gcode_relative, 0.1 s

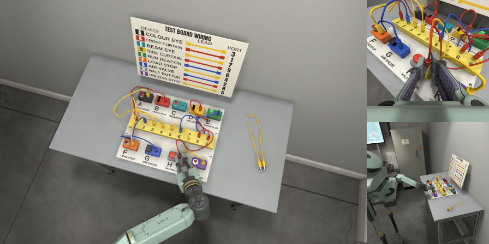R 647 296 931, 61 58 -54, 72 -69 7, 14. Base. Camera 437 179 2020, 31 15 -94, 42 -91 -1

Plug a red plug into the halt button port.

G91 G1 X-0.3 Y0.0 Z-1.8 A0.0 B0.0 C0.0 S8.4
